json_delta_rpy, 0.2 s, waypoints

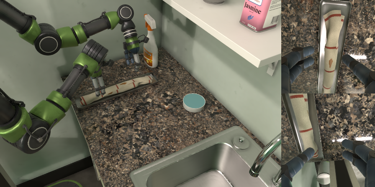R 434 86 121, 0 1 -100, 0 -100 -1, 50, tips 0 -34 146, 12 33 147, -12 34 146. L 642 168 120, 0 0 -100, 0 -100 0, 51, tips 0 35 145, 12 -33 147, -12 -33 147. Camera 262 -746 837, 30 67 -67, 90 -43 -3

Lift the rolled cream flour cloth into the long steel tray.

{"right": {"position": {"x": 1.5, "y": -20.7, "z": 11.4}, "rotation": {"roll": -0.3, "pitch": 0.1, "yaw": 0.2}, "thumb": {"thumb_x": 0.0, "thumb_y": 0.4, "thumb_z": -0.8}, "index": {"index_x": 0.0, "index_y": 0.2, "index_z": -0.4}, "middle": {"middle_x": 0.0, "middle_y": -0.1, "middle_z": 0.0}}, "left": {"position": {"x": -6.1, "y": 4.2, "z": 11.2}, "rotation": {"roll": 0.0, "pitch": 0.3, "yaw": 0.0}, "thumb": {"thumb_x": 0.0, "thumb_y": 0.4, "thumb_z": 0.0}, "index": {"index_x": 0.0, "index_y": -0.4, "index_z": -0.1}, "middle": {"middle_x": 0.0, "middle_y": -0.1, "middle_z": 0.0}}}
